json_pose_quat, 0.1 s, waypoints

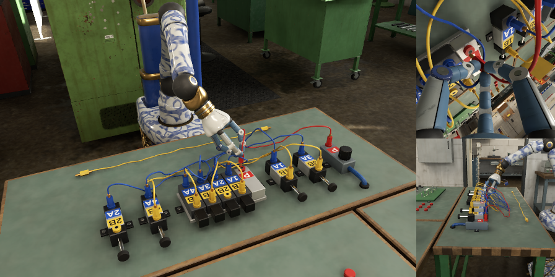R 613 34 113, 45 47 -75, 59 47 65, 8, tips 0 -18 146, 9 1 145, -9 4 147. Base. Camera 1383 -368 701, -79 31 -53, 39 92 -3
{"arm": {"position": [0.613, 0.034, 0.113], "rotation": [0.114, 0.393, 0.850, 0.332], "gripper": 0.008, "thumb": [0.000, -0.018, 0.146], "index": [0.009, 0.001, 0.145], "middle": [-0.009, 0.004, 0.147]}, "base": [0.000, 0.000, 0.000]}

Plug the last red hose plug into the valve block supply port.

{"arm": {"position": [0.610, 0.034, 0.111], "rotation": [0.102, 0.396, 0.839, 0.358], "gripper": 0.000, "index": [-0.001, 0.002, 0.142], "middle": [0.002, 0.001, 0.141]}}
